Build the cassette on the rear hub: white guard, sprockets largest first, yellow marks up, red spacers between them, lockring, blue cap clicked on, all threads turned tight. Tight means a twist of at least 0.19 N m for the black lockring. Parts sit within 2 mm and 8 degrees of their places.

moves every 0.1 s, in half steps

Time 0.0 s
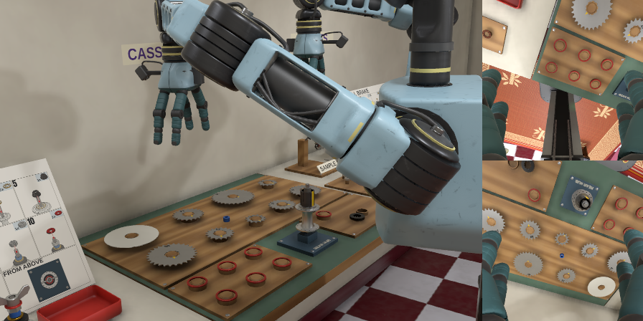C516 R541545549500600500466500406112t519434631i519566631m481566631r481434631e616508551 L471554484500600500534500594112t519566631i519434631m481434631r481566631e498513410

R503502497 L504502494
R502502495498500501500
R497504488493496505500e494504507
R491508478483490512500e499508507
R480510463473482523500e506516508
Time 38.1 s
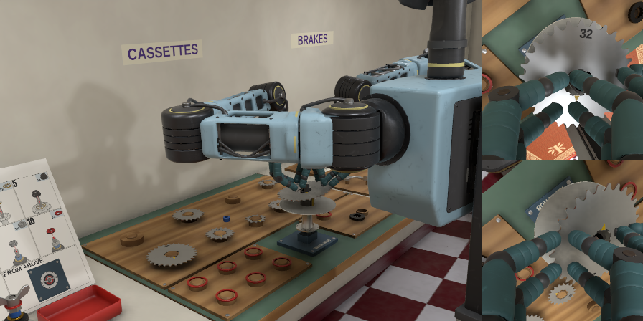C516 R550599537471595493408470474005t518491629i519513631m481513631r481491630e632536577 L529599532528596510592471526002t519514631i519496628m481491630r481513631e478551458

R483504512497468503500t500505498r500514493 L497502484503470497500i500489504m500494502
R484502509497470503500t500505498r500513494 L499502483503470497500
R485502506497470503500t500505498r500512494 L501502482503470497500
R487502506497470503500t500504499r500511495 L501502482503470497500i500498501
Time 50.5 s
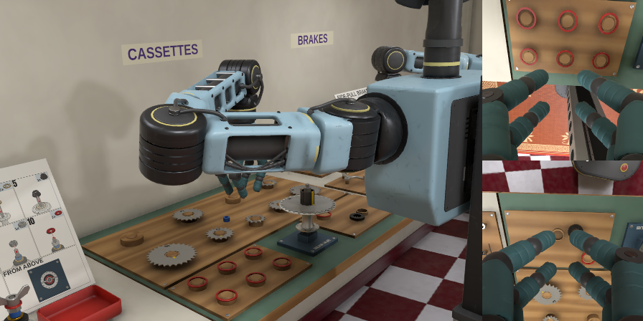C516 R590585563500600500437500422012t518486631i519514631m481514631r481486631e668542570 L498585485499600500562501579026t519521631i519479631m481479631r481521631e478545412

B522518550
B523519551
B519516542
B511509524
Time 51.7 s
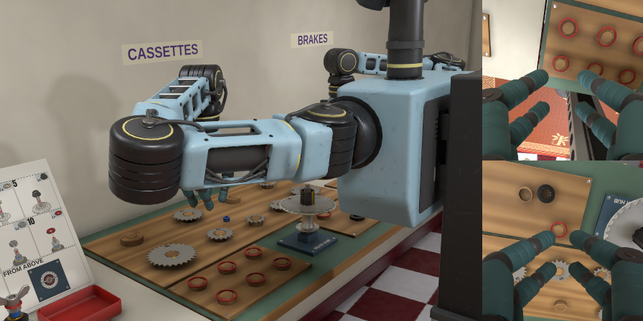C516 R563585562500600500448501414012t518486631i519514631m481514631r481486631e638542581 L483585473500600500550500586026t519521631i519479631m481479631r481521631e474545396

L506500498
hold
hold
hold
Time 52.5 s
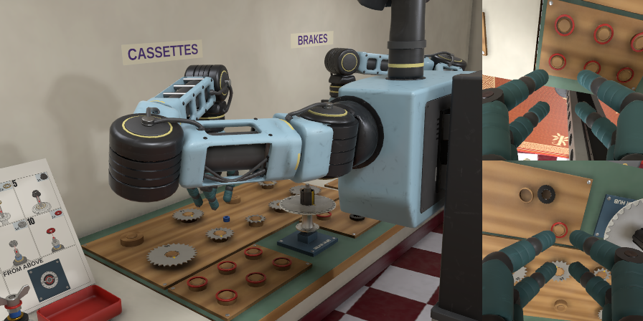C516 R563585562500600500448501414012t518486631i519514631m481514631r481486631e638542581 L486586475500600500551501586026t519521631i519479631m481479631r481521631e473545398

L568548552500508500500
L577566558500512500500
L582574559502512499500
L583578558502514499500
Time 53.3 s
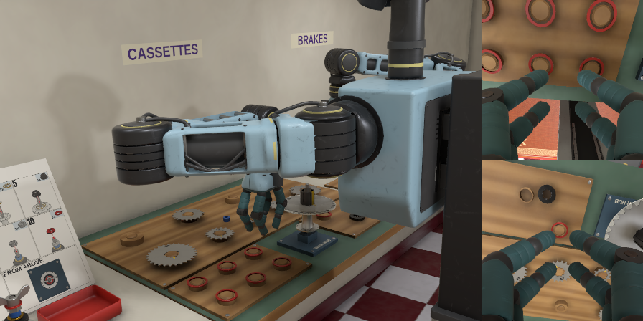C516 R563585563500600500448501414012t518486631i519514631m481514631r481486631e638542581 L511610494499600499562501578026t519521631i519479631m481479631r481521631e466551430

L569590549502508499500
L555584537
L536574524
L520550511
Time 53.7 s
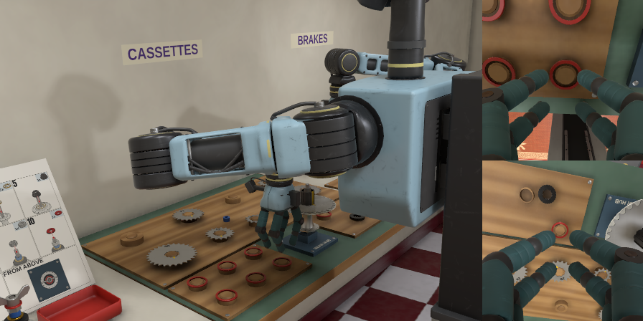C516 R563585563500600500448500414012t518486631i519514631m481514631r481486631e638542581 L519623500500600499564501576026t519521631i519479631m481479631r481521631e468558444

hold
hold
hold
hold
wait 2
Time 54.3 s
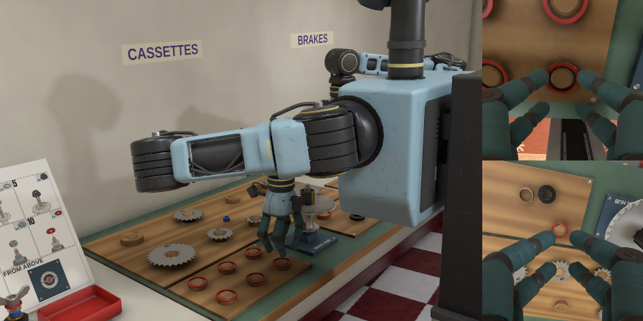C516 R563585563500600500448500414012t518486631i519514631m481514631r481486631e638542581 L520625501500600500564500576026t519521631i519479631m481479631r481521631e468560445

L500502496
hold
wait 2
L498514496
L498528496502500499500
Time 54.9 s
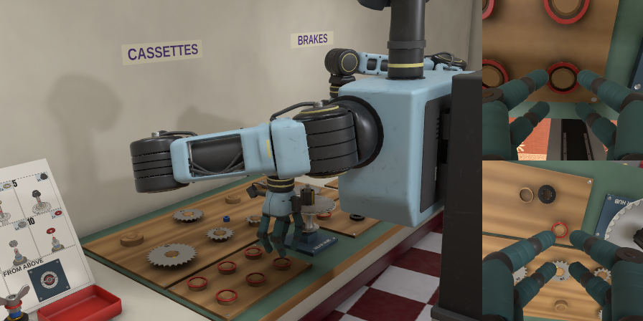C516 R563585563500600500448500414012t518486631i519514631m481514631r481486631e638542581 L519625501500600500564500576026t519521631i519479631m481479631r481521631e468560445

L500538496
L500536496
L503528497
hold
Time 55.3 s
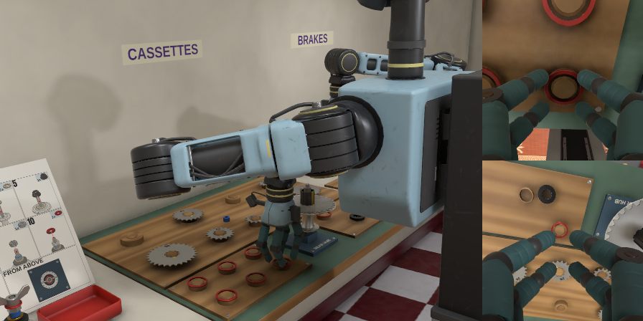C516 R563585563500600500448500414012t518486631i519514631m481514631r481486631e638542581 L519631500500600500564500577026t519521631i519479631m481479631r481521631e469563444

L501508497
L501504497
hold
Lt500494500i500506500m500505500r500495500
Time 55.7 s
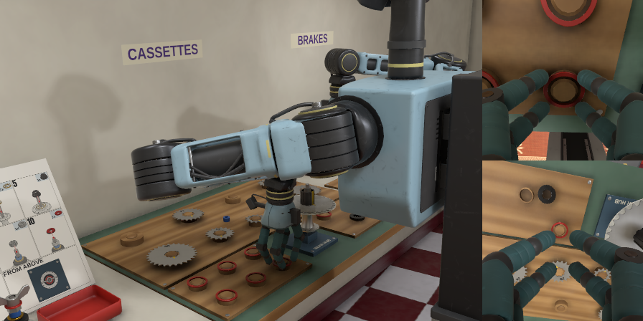C516 R563585563500600500448500414012t518486631i519514631m481514631r481486631e638542581 L519632500500600500564500577026t519521631i519479631m481479631r481521631e469564444

Lt500490500
Lt500495500i500506500m500505500r500495500
Lt500495500i500506500m500505500r500495500
Lm500506500r500495500
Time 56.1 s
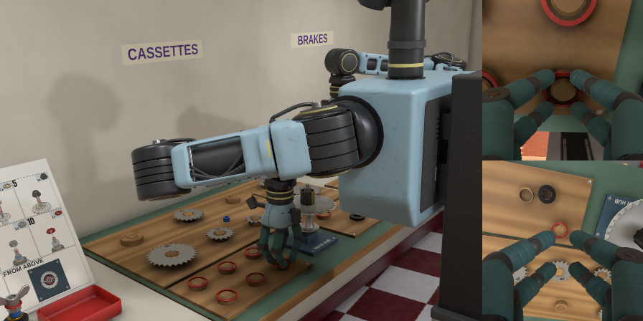C516 R563585563500600500448500414012t518486631i519514631m481514631r481486631e638542581 L519632500500600500564500576013t519514631i519485632m481484632r481516631e469563444

Lt500499499i500502499m500502499r500499499
Lt500496498i500507497m500507497r500494497
Lt500493497i500512495m500511495r500489495
Lt500491496i500514494m500514494r500486494
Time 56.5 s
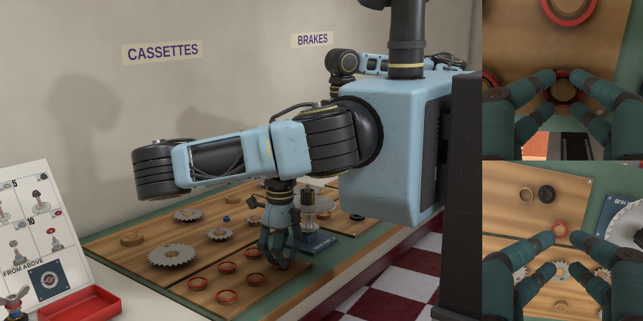C516 R563585563500600500448500414012t518486631i519514631m481514631r481486631e638542581 L519632500500600500564500577012t519514631i519486631m481485631r481516631e469563444

Lm500513495r500486495
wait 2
L501500497
L501496497
L501488497
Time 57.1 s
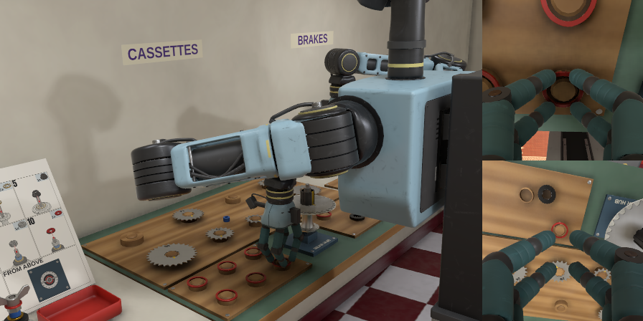C516 R563585563500600500448500414012t518486631i519514631m481514631r481486631e638542581 L519631501500600500564500576012t520514631i519486631m481485631r481516631e469563444

L503478497
L505458502
L508436509
L518410527
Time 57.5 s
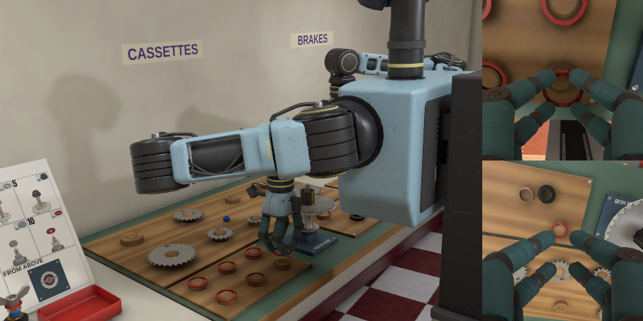C516 R563585562500600500448500414012t518486631i519514631m481514631r481486631e638542581 L520623502500600501564499576012t520514631i519486631m481485631r481516631e468561445

L525394544
L534388559
L541388570
L547396580
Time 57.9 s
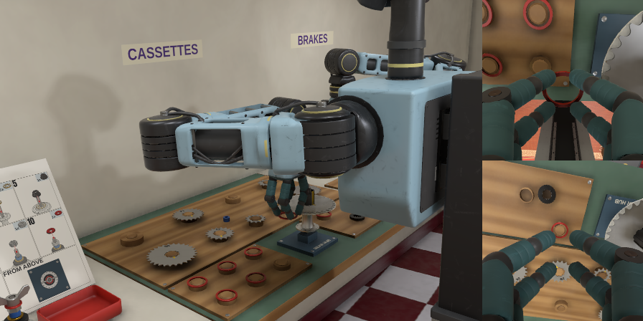C516 R563585563500600500448500414012t518486631i519514631m481514631r481486631e638542581 L525605512500600500564500576012t520514631i519486631m481485631r481516631e471553455

L553404588
L557422597500500500500
L558444601
L550482587
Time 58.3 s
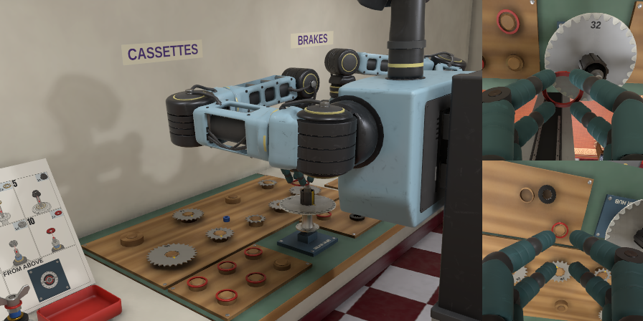C516 R563585563500600500448501414012t518486631i519514631m481514631r481486631e638542581 L534593528500600499564501576012t520514631i519486631m481485631r481516631e480546471

L538516564
L522542536
L510550513
L503540501
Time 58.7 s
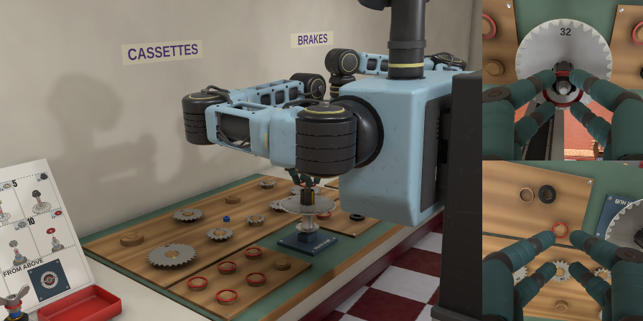C516 R563585563500600500448500414012t518486631i519514631m481514631r481486631e638542581 L537598535500600499564501576012t520514631i519486631m481485631r481516631e486547478

hold
hold
hold
hold
hold
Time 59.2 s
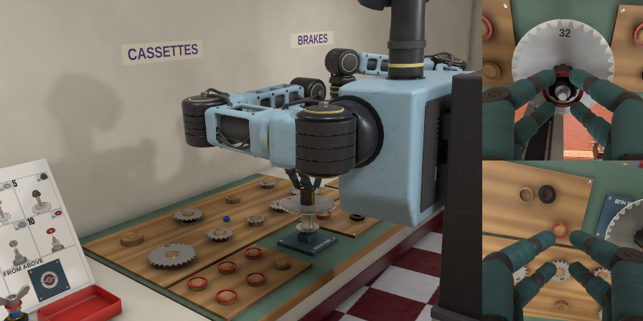C516 R563585563500600500448500414012t518486631i519514631m481514631r481486631e638542581 L538600535500600500564500576012t520514631i519486631m481485631r481516631e486548478

L502504495
L502506495
L502508495
L502508495
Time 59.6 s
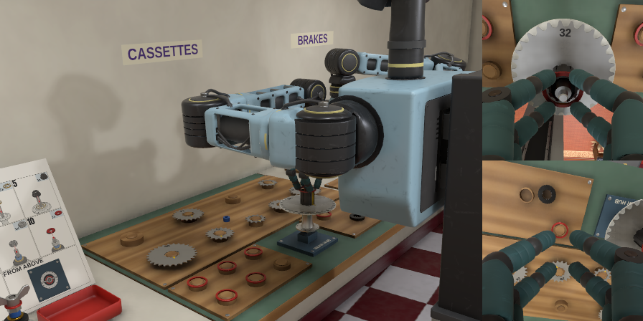C516 R563585563500600500448500414012t518486631i519514631m481514631r481486631e638542581 L538601535500600500564500576012t520514631i519486631m481485631r481516631e486549478

hold
L505504496
L504502498
L504502500
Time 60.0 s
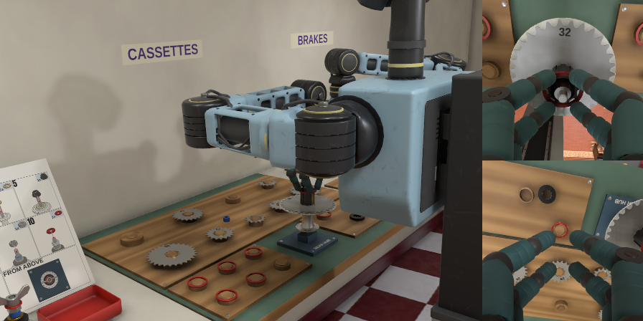C516 R563585563500600500448500414012t518486631i519514631m481514631r481486631e638542581 L538601535500600500564500577012t520513630i519486631m481485631r481516631e486549478

L500502500
L497502499
L497502497
L498502494
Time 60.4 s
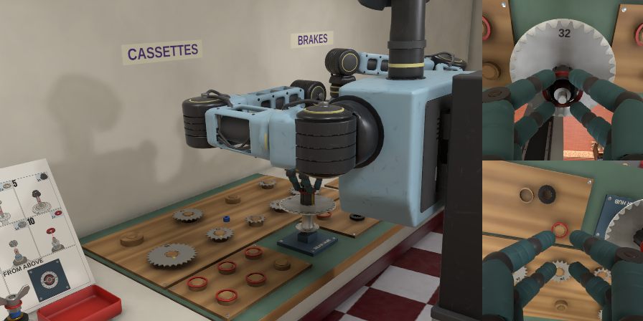C516 R563585563500600500448500414012t518486631i519514631m481514631r481486631e638542581 L538601535500600500564500576012t520513630i519486631m481484631r481516631e486549478

L499502492
L501502491
L502504495
L503506497
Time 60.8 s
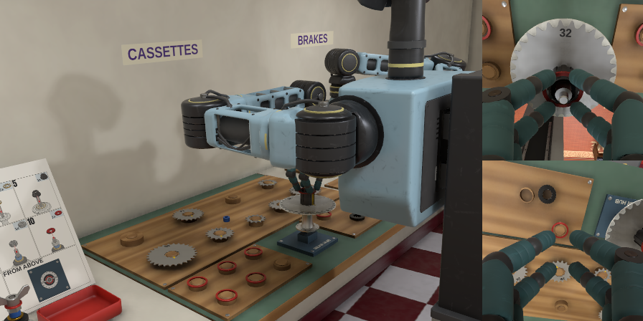C516 R563585563500600500448500414012t518486631i519514631m481514631r481486631e638542581 L538602534500600500564500577012t520513630i519486631m481485631r481516631e486549478

L501506497
hold
L501502497
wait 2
L501514497
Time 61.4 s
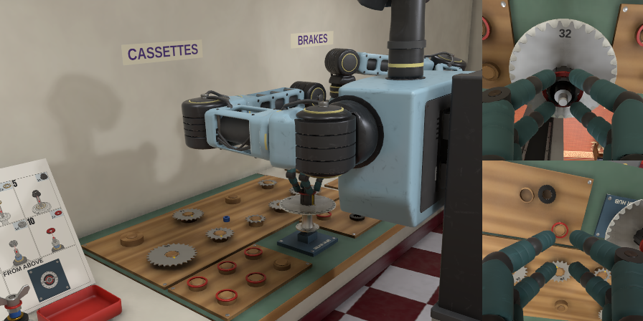C516 R563585563500600500448500414012t518486631i519514631m481514631r481486631e638542581 L538602535500600500564500576012t520513630i519486631m481485631r481516631e486549478

L500528496
L500540496
L500542496i500513495r500487495
L501532497t499495498i500509496m500509496r500491496
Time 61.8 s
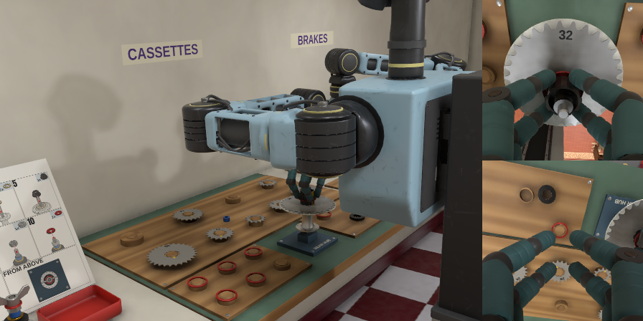C516 R563585563500600500448500414012t518486631i519514631m481514631r481486631e638542581 L538607535500600500564500576012t520513630i519486631m481485631r481516631e486552478

Lt499502500i500501499m500501499r500498499
Lt499506501i500495500m500496500r500503500
Lt499507501i500494500m500495500r500504500
Li500494500r500505500
